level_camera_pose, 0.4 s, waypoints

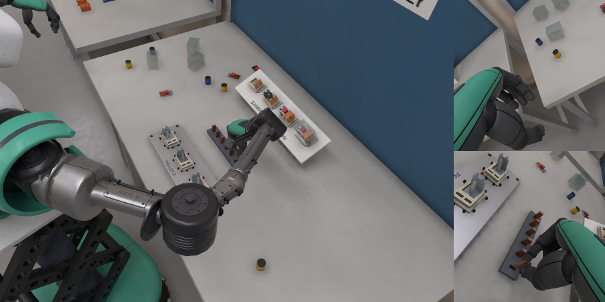R 47 785 646, 1 100 0, -53 0 85, 0, tips 15 39 124, 16 55 125, 6 45 63, -10 42 57, -22 41 51. L -590 661 1050, 0 100 1, -83 1 -56, 39, tips 15 -20 124, 21 -74 125, 4 -74 125, -12 -75 122, -28 -77 109. Base. Camera 846, 2 77 63, 100 -2 0
R512696411501600500447500585000t500500500i500500500m500500500r500500500l500500500 L353665512500600501417501444039t500500500i500500500m500500500r500500500l500500500 B500500500

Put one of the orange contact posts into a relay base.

R511691411t501510497i501491497r499501499 L353665512500600501417501444040m500499500
